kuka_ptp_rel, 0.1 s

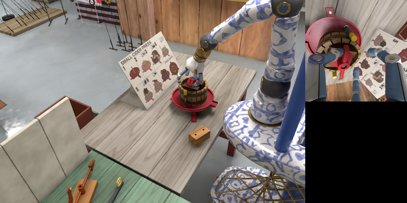R joints 65 -7 75 135 10 22 -2, 444 72 193, 42 3 -91, 91 8 42, 69, tips 0 -43 147, 36 20 147, -36 21 147. Torso joints 520. Base. Camera -172 945 914, 55 -55 -62, -75 -66 -8

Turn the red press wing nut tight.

PTP_REL {A1 3.31, A2 0.60, A3 3.72, A4 -0.47, A5 -1.82, A6 -0.04, A7 1.86}
GRIP(67.8)
